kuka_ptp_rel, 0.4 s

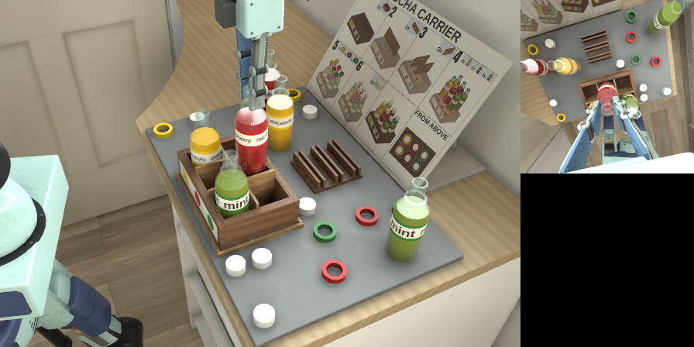R joints -36 11 -16 104 3 66 1, 431 162 250, 0 0 -100, 32 -95 0, 25. Torso joints 399. Base. Camera 355 -557 738, 9 73 -68, 99 -12 0

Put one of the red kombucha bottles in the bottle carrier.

PTP_REL {A1 -0.38, A2 2.71, A3 -0.64, A4 4.37, A5 1.21, A6 -6.92, A7 -1.06}
GRIP(11.6)
